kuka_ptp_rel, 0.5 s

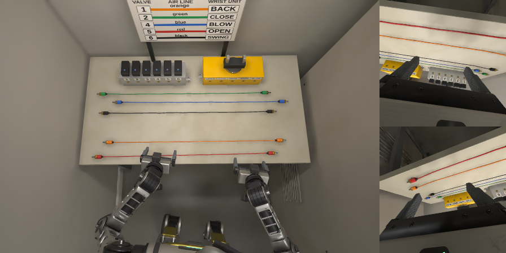R joints 2 26 -22 134 5 -89 33, 411 -190 940, 64 0 -77, 0 100 0, 110. L joints 1 26 -22 134 5 -89 33, 410 191 940, 64 0 -77, 0 100 0, 110. Torso joints 480. Base. Camera 267 45 2001, 25 3 -97, 12 -99 0

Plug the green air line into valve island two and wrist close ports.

R: PTP_REL {A1 -0.49, A2 0.05, A3 -0.05, A4 0.58, A5 -0.48, A6 0.02, A7 0.28}
L: PTP_REL {A1 -0.31, A2 0.13, A3 0.05, A4 0.47, A5 -0.11, A6 -0.03, A7 0.09}
SET_base({forward 104.8, left 3.4, turn_left 4.03})
